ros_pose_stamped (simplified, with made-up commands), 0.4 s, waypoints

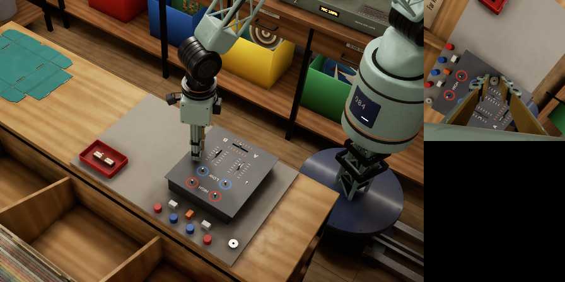R 812 -22 100, 0 0 -100, -61 -79 0, 33. Base. Camera 1253 761 1154, -35 -56 -75, -87 49 4
pose: {position: {x: 0.8121, y: -0.0217, z: 0.0996}, orientation: {x: 0.946, y: -0.324, z: 0.000, w: 0.001}}
gripper: {position: 0.0327}
base: {forward: 0.0000, left: 0.0000, turn_left: 0.000}

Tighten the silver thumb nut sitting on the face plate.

pose: {position: {x: 0.8120, y: -0.0218, z: 0.0997}, orientation: {x: 0.968, y: -0.251, z: 0.000, w: 0.001}}
gripper: {position: 0.0000}
base: {forward: 0.0000, left: 0.0001, turn_left: 0.000}
